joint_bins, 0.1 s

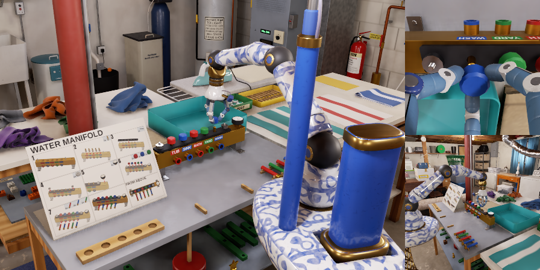R joints -9 45 17 64 -12 72 -59, 609 184 178, 0 1 -100, 11 99 1, 27, tips 0 -19 146, 20 12 146, -19 11 146. Torso joints 579. Base. Camera -983 645 856, 88 -23 -41, -24 -97 2

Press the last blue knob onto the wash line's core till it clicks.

129 128 129 129 129 126 127 22 128 128 128 128 128 128 128 128 128 128 128 128 128
